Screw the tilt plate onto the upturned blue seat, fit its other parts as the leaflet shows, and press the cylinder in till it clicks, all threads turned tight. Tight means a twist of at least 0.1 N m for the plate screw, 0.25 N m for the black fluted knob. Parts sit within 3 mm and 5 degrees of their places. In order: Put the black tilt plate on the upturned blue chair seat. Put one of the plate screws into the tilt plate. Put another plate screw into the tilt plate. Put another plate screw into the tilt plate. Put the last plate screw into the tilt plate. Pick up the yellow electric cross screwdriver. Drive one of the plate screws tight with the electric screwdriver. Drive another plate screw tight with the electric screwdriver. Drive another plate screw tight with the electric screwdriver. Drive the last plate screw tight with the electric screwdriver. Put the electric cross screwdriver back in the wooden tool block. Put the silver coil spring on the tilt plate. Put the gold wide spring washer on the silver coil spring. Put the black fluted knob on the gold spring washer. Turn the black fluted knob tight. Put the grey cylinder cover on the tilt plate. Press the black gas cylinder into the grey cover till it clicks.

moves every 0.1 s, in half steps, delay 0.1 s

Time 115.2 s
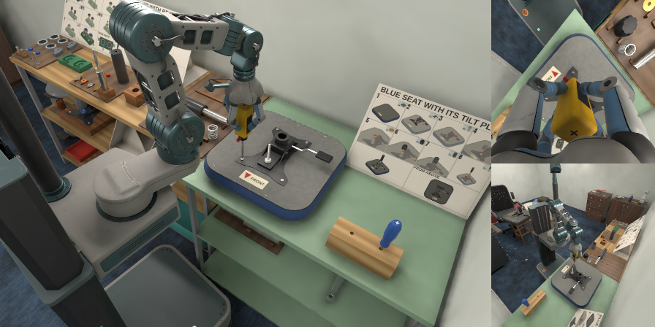C546 R504673458501600500557499582035t500474657i527500656m500528658r473500656e453581413

R499512503498502501500
hold
hold
R501512496501502502500
hold
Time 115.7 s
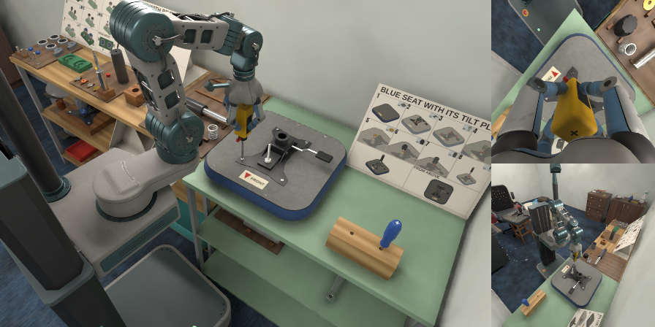C546 R504673458501600500558500582035t500474657i527500656m500528657r473500656e454581414

R501512497
R499512503498502501500
hold
R497512499500502500500
R499512496
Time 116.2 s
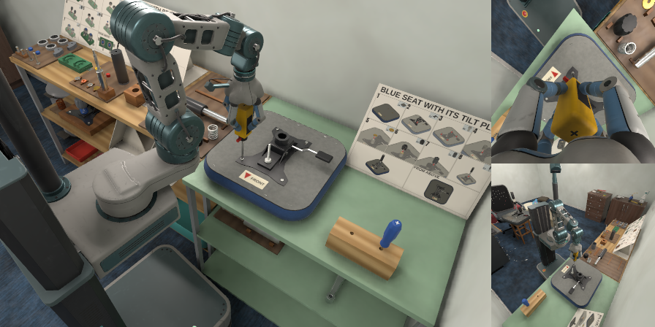C546 R504673458501600500559500581035t500474657i527500656m500528657r473500656e454581414

Rt500528486i457501470r542501471
R502512499499502503500
hold
R499512498500502500500i457501470r542501471
R497512499500502500500i457501470r542501471
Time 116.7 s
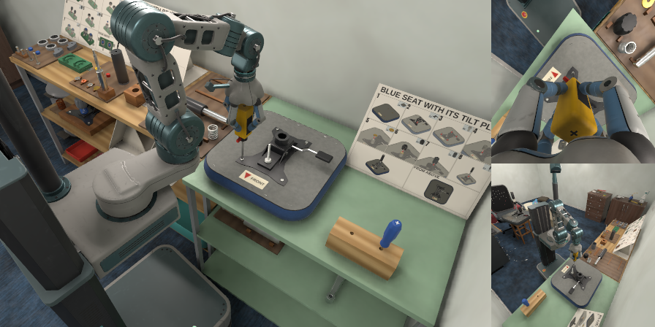C546 R504673458500600500560500580035t500474657i527500656m500527657r473500656e454581414

Ri457501470r542501471
R500512500i457501470r542501471
R499512498500502500500i457501470r542501471
Ri457501470r542501471
Ri457501470r542501471
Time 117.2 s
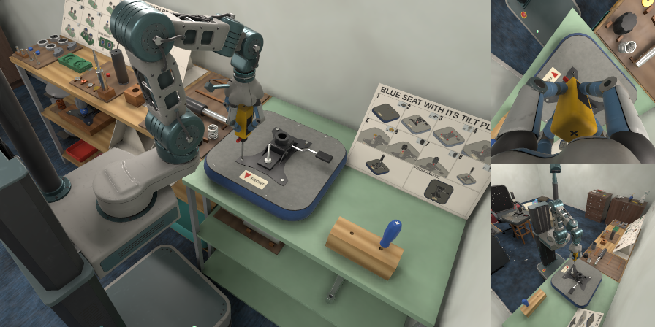C546 R504674458501600500561499580035t500474657i527500656m500527657r473500656e454581414

R501512502498502501500i457501470r542501471
R501512502498504501500i457501470r542501471
Ri457501470r542501471
R501512497501502502500i457501470r542501471
Ri457501470r542501471
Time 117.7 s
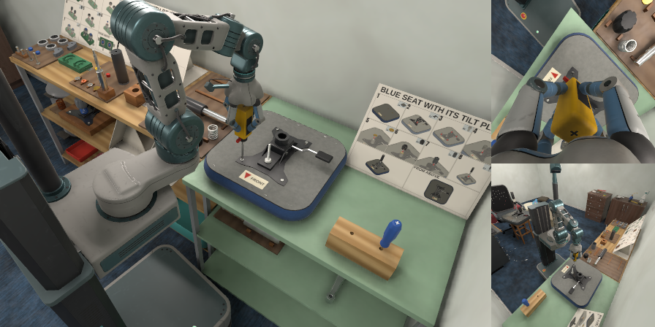C546 R504674458501600500562500578035t500474657i527500656m500528657r473500656e454581414

R499512498500502500500i457501470r542501471
Ri457501470r542501471
R497512499500502500500i457501470r543501471
R500498500500500500500i457501470r543501470
hold
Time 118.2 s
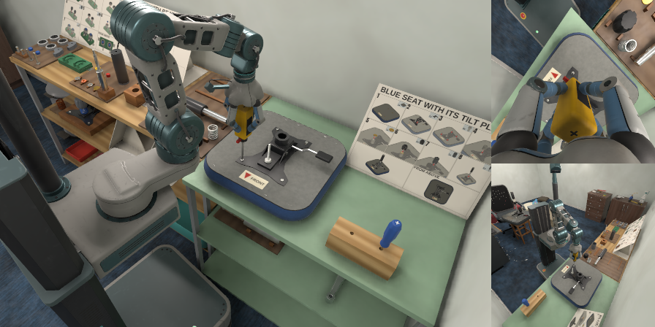C546 R504674458501600500562499579035t500474657i527500656m500528657r473500656e454581414

hold
hold
hold
R503498501500496500500
R503496501500488500500
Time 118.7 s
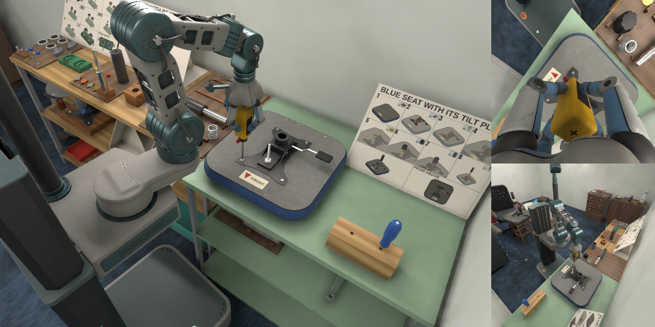C546 R504674458501600500561500579035t500474657i527500657m500528657r473500656e454581414

R503482501
R504466507
R518462524
R535468545
R554480565
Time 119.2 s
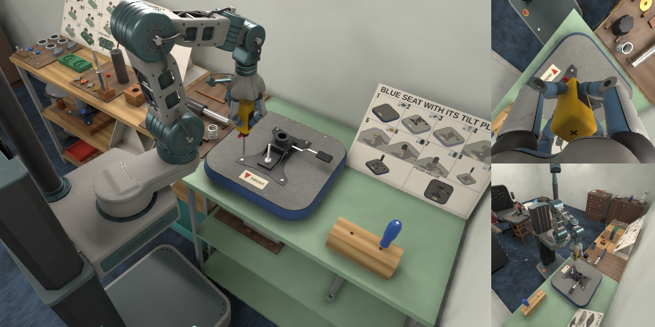C546 R506669460501600500557500582035t500474657i527500657m500527657r473500656e455581415

R567492578
R570502583
R569508585
R562510577
R557510568
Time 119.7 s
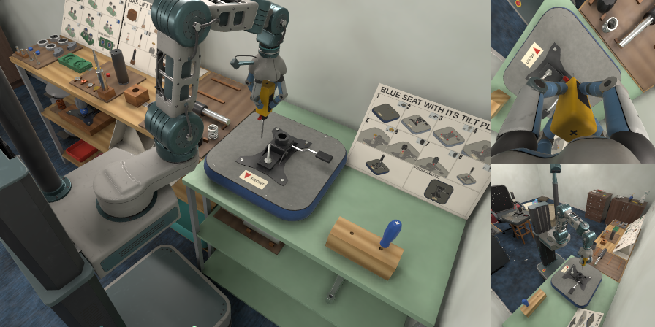C546 R522667480500600499557501582035t500474657i527500657m500527657r473500656e472583433

R550510558
R543510549502502499500
R534508540
R526504529
R513500515
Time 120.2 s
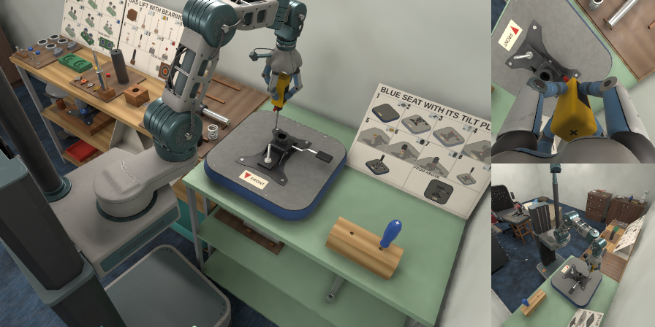C546 R535670495499600499558501582035t500474657i527500657m500527657r473500656e484590446

hold
R500498500
hold
hold
hold
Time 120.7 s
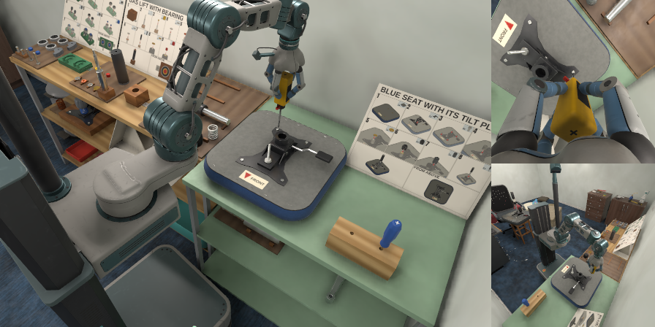C546 R537670497500600500558500582035t500474657i527500657m500527657r473500656e486592448

R497500499
R495504497
R496510499
R497512499
R500508500
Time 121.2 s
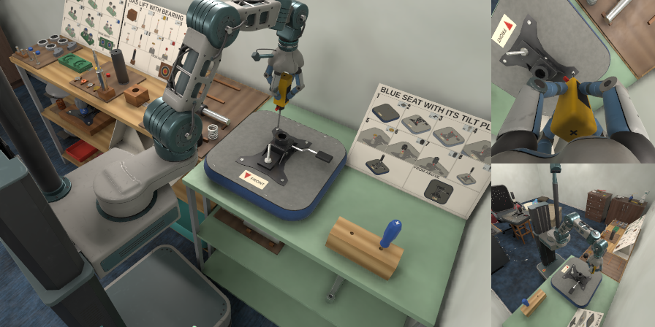C546 R536671497500600500558500582035t500474657i527500657m500527657r473500656e485591448

hold
hold
R500506500
R499508498
R499512498
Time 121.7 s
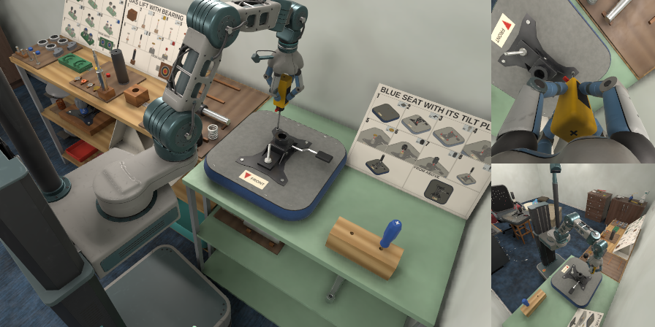C546 R536672497500600500558500582035t500474657i527500656m500527657r473500656e485592448

hold
R499514498500502500500
hold
hold
R500516500
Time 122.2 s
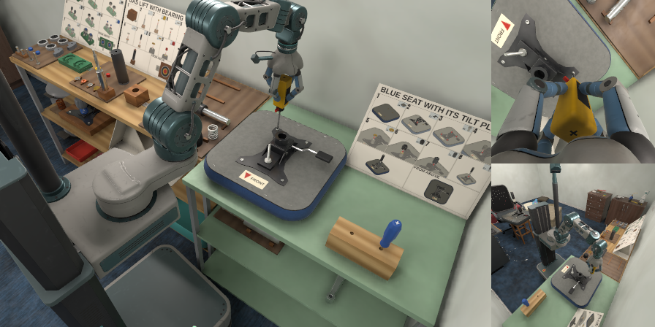C546 R536673496501600501558499581035t500474657i527500656m500527657r473500656e485591447

R501516502498502501500
hold
hold
R501514497501502502500
hold
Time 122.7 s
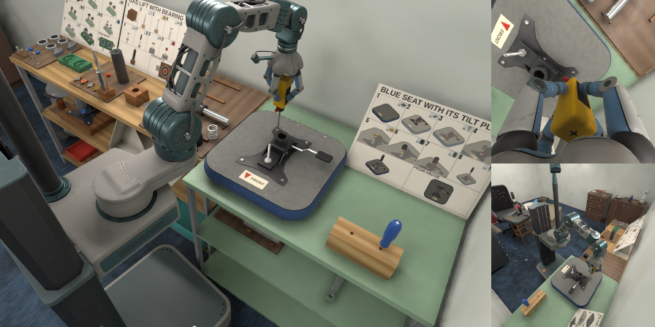C546 R536673497501600500559499581035t500474657i527500656m500527657r473500656e485591448

R500514500498502501500
R501514502498502501500
R500516500
R499516498500502500500
hold
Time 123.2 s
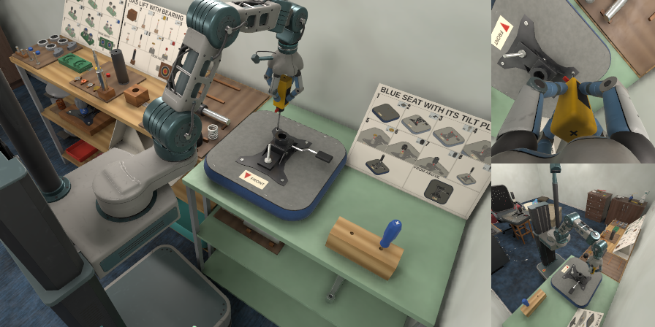C546 R536673496500600500560499580035t500474657i527500656m500527657r473500656e486592448

hold
R500514500498502501500
R500514500
hold
R499514498500502500500
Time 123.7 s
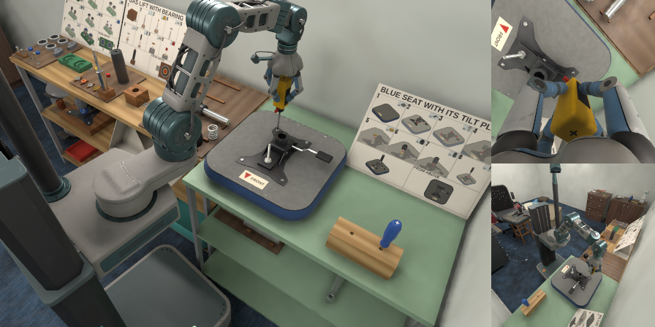C546 R536674496501600500562499579035t500474657i527500656m500527657r473500656e485592448

R499516498
hold
R503514501499502503500
hold
R501516502498502501500
